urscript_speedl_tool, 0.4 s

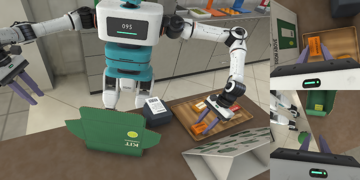R -365 476 456, 36 93 -1, -15 5 -99, 37. L 389 679 490, -31 94 -14, -40 0 91, 49. Base. Camera 1502, 4 67 74, 100 -6 0

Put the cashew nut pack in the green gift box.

speedl(in_tool([0.000, 0.000, 0.000, 0.00, 0.00, 0.00]), a=5) # right
rq_move(182) # right
speedl(in_tool([0.035, -0.001, -0.097, 0.00, 0.00, 0.00]), a=5) # left
rq_move(178) # left
set_base([0.000, 0.000, 0.000])
